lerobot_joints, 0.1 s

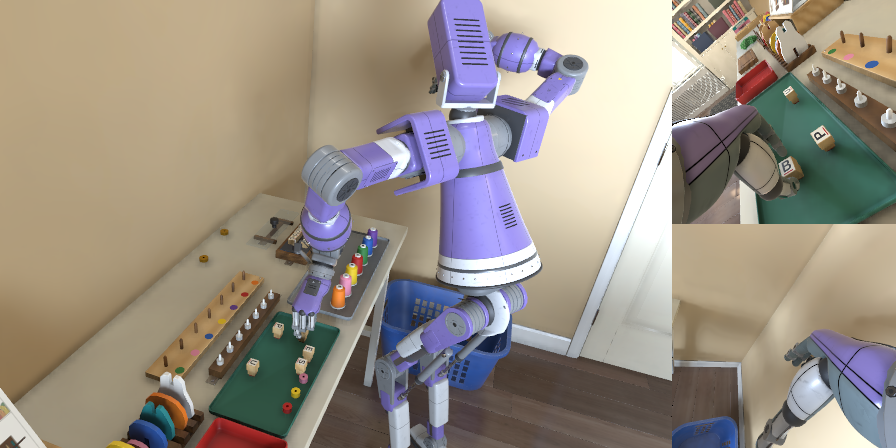R joints 23 114 18 111 102 -64 29, 452 -355 442, 0 0 -100, 100 0 0, 96, tips 15 -12 123, 21 106 124, 4 106 125, -13 107 122. L joints 77 111 -126 133 -150 73 -6, 42 490 46, 0 0 -100, 55 -83 0, 20, tips 15 -23 124, 15 -71 125, 6 -44 74, -10 -40 66. Torso joints 463. Base. Camera -760 1061 893, 68 -55 -48, -59 -80 8
{"right_j1.pos": 23.0, "right_j2.pos": 114.5, "right_j3.pos": 17.5, "right_j4.pos": 110.7, "right_j5.pos": 102.3, "right_j6.pos": -63.8, "right_j7.pos": 29.1, "right_grip.pos": 100, "right_thumb_x.pos": 14.9, "right_thumb_y.pos": -12.0, "right_thumb_z.pos": 123.1, "right_index_x.pos": 21.1, "right_index_y.pos": 105.7, "right_index_z.pos": 124.2, "right_middle_x.pos": 3.9, "right_middle_y.pos": 106.3, "right_middle_z.pos": 125.3, "right_ring_x.pos": -12.5, "right_ring_y.pos": 106.7, "right_ring_z.pos": 121.6, "left_j1.pos": 76.8, "left_j2.pos": 111.0, "left_j3.pos": -125.6, "left_j4.pos": 133.3, "left_j5.pos": -150.1, "left_j6.pos": 72.8, "left_j7.pos": -6.2, "left_grip.pos": 20, "left_thumb_x.pos": 14.9, "left_thumb_y.pos": -22.7, "left_thumb_z.pos": 124.3, "left_index_x.pos": 15.0, "left_index_y.pos": -70.7, "left_index_z.pos": 125.4, "left_middle_x.pos": 6.4, "left_middle_y.pos": -43.7, "left_middle_z.pos": 73.8, "left_ring_x.pos": -9.8, "left_ring_y.pos": -40.2, "left_ring_z.pos": 66.1, "t1.pos": 462.5, "forward.pos": 0.0, "left.pos": 0.0, "turn_left.pos": 0.0}

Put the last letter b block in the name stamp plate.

{"right_j1.pos": 22.9, "right_j2.pos": 114.4, "right_j3.pos": 17.4, "right_j4.pos": 110.7, "right_j5.pos": 102.2, "right_j6.pos": -63.7, "right_j7.pos": 29.1, "right_grip.pos": 100, "right_thumb_x.pos": 14.9, "right_thumb_y.pos": -12.0, "right_thumb_z.pos": 123.1, "right_index_x.pos": 21.1, "right_index_y.pos": 105.6, "right_index_z.pos": 124.2, "right_middle_x.pos": 3.9, "right_middle_y.pos": 106.3, "right_middle_z.pos": 125.3, "right_ring_x.pos": -12.6, "right_ring_y.pos": 106.7, "right_ring_z.pos": 121.6, "left_j1.pos": 75.2, "left_j2.pos": 108.8, "left_j3.pos": -125.6, "left_j4.pos": 132.2, "left_j5.pos": -150.4, "left_j6.pos": 72.1, "left_j7.pos": -4.0, "left_grip.pos": 14, "left_thumb_x.pos": 14.9, "left_thumb_y.pos": -26.7, "left_thumb_z.pos": 124.3, "left_index_x.pos": 14.9, "left_index_y.pos": -65.7, "left_index_z.pos": 125.4, "left_middle_x.pos": 6.3, "left_middle_y.pos": -43.8, "left_middle_z.pos": 74.0, "left_ring_x.pos": -9.9, "left_ring_y.pos": -40.2, "left_ring_z.pos": 65.4, "t1.pos": 463.0, "forward.pos": 0.0, "left.pos": -0.1, "turn_left.pos": 0.0}
